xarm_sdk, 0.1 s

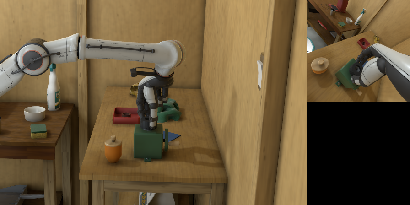R 714 25 130, 2 0 -100, -13 99 0, 54, tips 22 28 177, 34 104 178, 9 103 178, -14 57 93, -30 55 84. Camera 398 -1622 726, 19 93 -30, 98 -19 3
arm.set_servo_cartesian([714.0, 24.8, 129.5, -179.8, 0.9, -172.5])
arm.set_gripper_position(337)
arm.move_thumb(21.9, 28.4, 176.7)
arm.move_index(33.8, 104.0, 177.9)
arm.move_middle(9.0, 103.3, 178.3)
arm.move_ring(-14.4, 57.4, 93.5)
arm.move_little(-30.3, 55.1, 84.5)

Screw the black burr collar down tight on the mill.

arm.set_servo_cartesian([714.0, 26.0, 128.0, -180.1, -0.1, -168.7])
arm.set_gripper_position(235)
arm.move_thumb(20.9, 27.3, 176.8)
arm.move_index(33.8, 99.0, 177.9)
arm.move_middle(9.0, 102.3, 178.3)
arm.move_ring(-14.6, 57.5, 92.7)
arm.move_little(-29.8, 55.0, 84.5)
